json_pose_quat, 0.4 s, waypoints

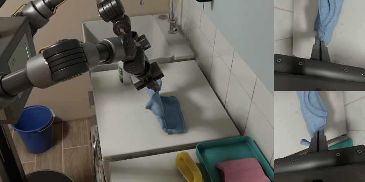R 646 -36 214, 38 37 -85, 87 17 46, 3. L 611 134 213, 47 -1 -88, -87 -18 -46, 2. Base. Camera 613 -1078 995, -3 80 -61, 100 2 -3
{"right": {"position": [0.646, -0.036, 0.214], "rotation": [0.041, 0.583, 0.765, 0.270], "gripper": 0.003}, "left": {"position": [0.611, 0.134, 0.213], "rotation": [0.151, -0.744, 0.623, -0.188], "gripper": 0.002}, "base": [0.000, 0.000, 0.000]}

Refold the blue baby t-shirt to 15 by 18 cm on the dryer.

{"right": {"position": [0.537, -0.058, 0.107], "rotation": [-0.003, 0.602, 0.769, 0.215], "gripper": 0.006}, "left": {"position": [0.502, 0.111, 0.106], "rotation": [0.094, -0.756, 0.632, -0.143], "gripper": 0.006}}
